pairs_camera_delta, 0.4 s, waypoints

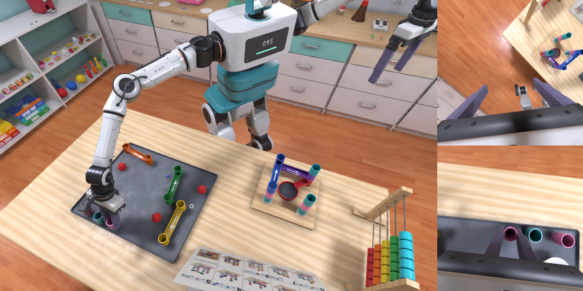R -412 304 873, -11 80 59, -90 -33 28, 32. L 576 -249 772, 2 62 78, -86 40 -30, 128. Base. Camera 899, -2 -62 -78

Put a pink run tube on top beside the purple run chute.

R: position x=+32 y=-41 z=-38 rotation rx=+0.5 ry=-0.7 rz=-1.4 grip=-31 | L: position x=+0 y=+0 z=+0 | base forward=+0 left=+0 turn_left=+0.0
